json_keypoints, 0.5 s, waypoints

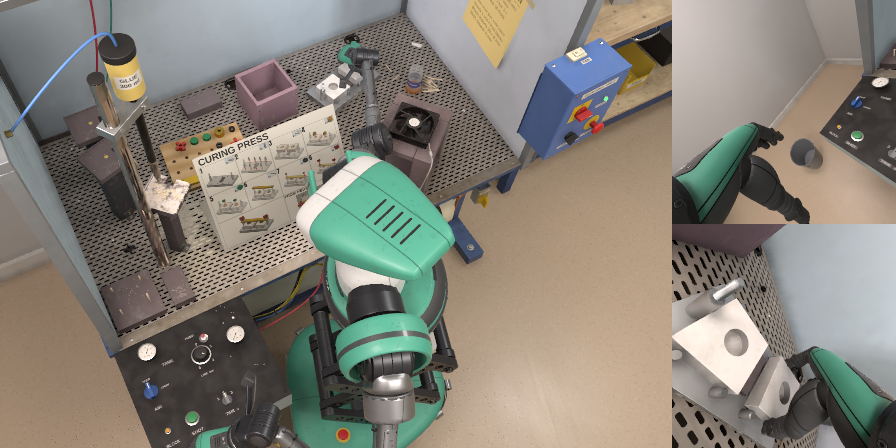R -116 -896 53, -37 -27 -89, 60 -80 0, 77, tips 15 2 124, 23 97 127, 6 90 125, -10 43 56, -22 41 51. L 410 314 254, 0 0 -100, -100 0 0, 96, tips 15 12 123, 21 -106 124, 4 -106 125, -13 -107 122, -28 -104 102. Base. Camera 279 691 1758, -12 -50 -86, -99 17 4
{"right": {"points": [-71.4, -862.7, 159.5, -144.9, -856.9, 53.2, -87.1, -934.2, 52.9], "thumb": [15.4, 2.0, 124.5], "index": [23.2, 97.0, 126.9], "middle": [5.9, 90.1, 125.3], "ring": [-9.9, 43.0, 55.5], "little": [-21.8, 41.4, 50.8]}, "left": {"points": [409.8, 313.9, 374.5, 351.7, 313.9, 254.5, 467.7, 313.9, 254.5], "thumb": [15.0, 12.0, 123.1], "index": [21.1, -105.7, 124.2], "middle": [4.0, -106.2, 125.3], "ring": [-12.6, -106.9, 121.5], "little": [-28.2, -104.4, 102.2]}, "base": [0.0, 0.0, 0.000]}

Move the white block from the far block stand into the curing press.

{"right": {"points": [-70.6, -861.6, 149.5, -139.6, -861.8, 43.2, -90.6, -927.2, 42.9], "thumb": [15.9, 33.9, 121.5], "index": [23.2, 92.0, 127.9], "middle": [5.8, 76.8, 124.2], "ring": [-10.0, 43.3, 55.1], "little": [-21.4, 41.4, 50.9]}, "left": {"points": [409.8, 314.1, 374.4, 351.8, 314.1, 254.4, 467.8, 314.2, 254.4]}}
